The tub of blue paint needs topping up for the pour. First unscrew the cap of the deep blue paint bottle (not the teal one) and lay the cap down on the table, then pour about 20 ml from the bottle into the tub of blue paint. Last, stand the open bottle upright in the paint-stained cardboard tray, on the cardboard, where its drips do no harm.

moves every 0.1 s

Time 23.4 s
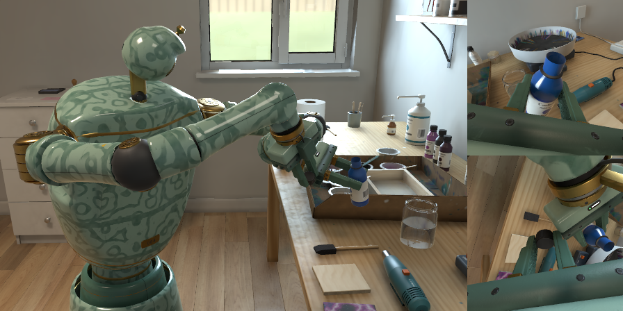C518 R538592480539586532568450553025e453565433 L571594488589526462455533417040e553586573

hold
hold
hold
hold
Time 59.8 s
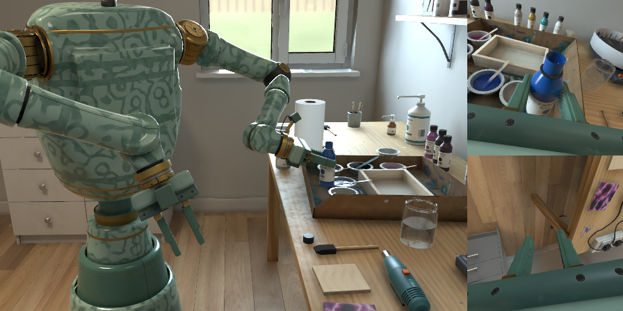C518 R475604425541588475590467530035e391524416 L566605545594533504504500400040e530552605

L497529496
L498527498
L498524499
L499521499
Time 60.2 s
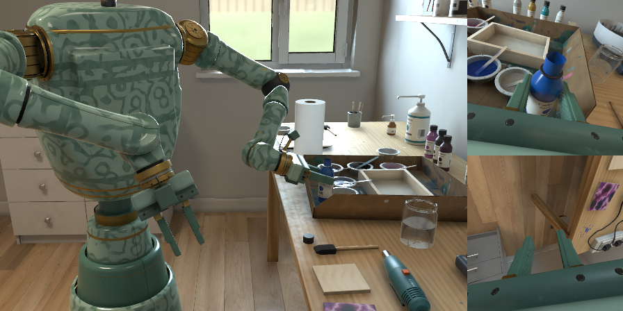C518 R475604425541588475590467530035e391524416 L565616544594533504504500400040e529558600

L499519500
L499511500
hold
hold
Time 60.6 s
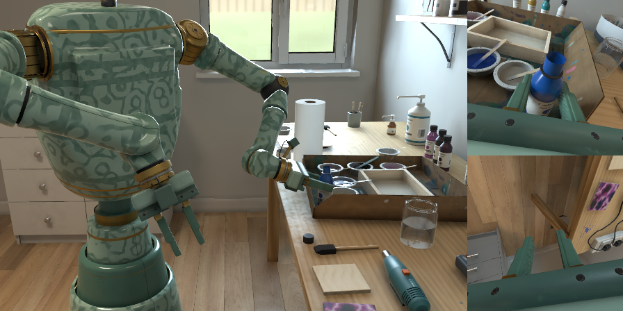C518 R475604425541588475590467530035e391524416 L565620544594534504504500400040e528561599

hold
L500499500499500500500
L500500500
L499501500
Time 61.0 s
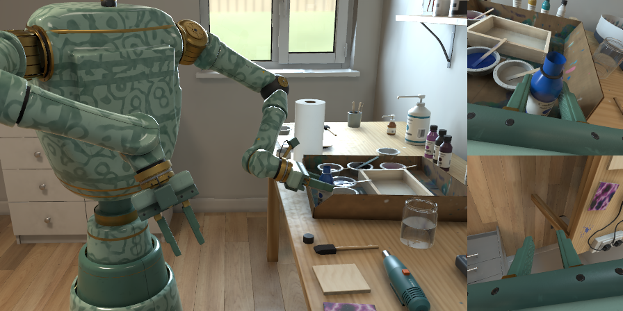C518 R475604425541588475590467530035e391524416 L565620544594534503504500400040e528561599

L499502501
L500503501
L500503500
L499503500
